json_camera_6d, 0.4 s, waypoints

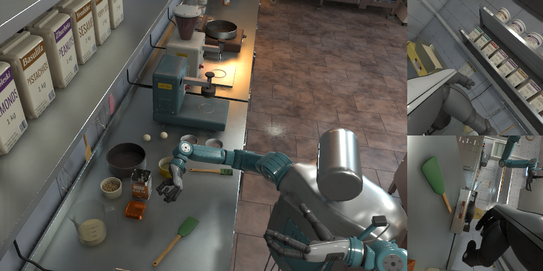R -168 245 1411, -72 67 -16, 52 39 -76, 17, tips 17 24 106, 17 68 107, 6 43 74. L 191 197 829, -64 -53 56, 77 -42 48, 96, tips 15 12 123, 21 -106 124, 4 -106 125. Camera 1227, 7 -77 -63
{"right": {"position": [-0.168, 0.245, 1.411], "rotation": [0.449, 0.631, 0.632, 0.523, 0.388, -0.759], "gripper": 0.017, "thumb": [0.017, 0.024, 0.106], "index": [0.017, 0.068, 0.107], "middle": [0.006, 0.043, 0.074]}, "left": {"position": [0.191, 0.197, 0.829], "rotation": [0.020, -0.736, -0.677, 0.766, -0.424, 0.483], "gripper": 0.096, "thumb": [0.015, 0.012, 0.123], "index": [0.021, -0.106, 0.124], "middle": [0.004, -0.106, 0.125]}}

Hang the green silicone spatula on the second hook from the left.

{"right": {"position": [-0.112, 0.367, 1.395], "rotation": [0.362, 0.258, 0.896, 0.793, 0.419, -0.442], "gripper": 0.017, "thumb": [0.017, 0.024, 0.106], "index": [0.017, 0.070, 0.107], "middle": [0.006, 0.044, 0.075]}, "left": {"position": [0.191, 0.197, 0.829], "rotation": [0.020, -0.736, -0.677, 0.766, -0.423, 0.484], "gripper": 0.096, "thumb": [0.015, 0.012, 0.123], "index": [0.021, -0.106, 0.124], "middle": [0.004, -0.106, 0.125]}}
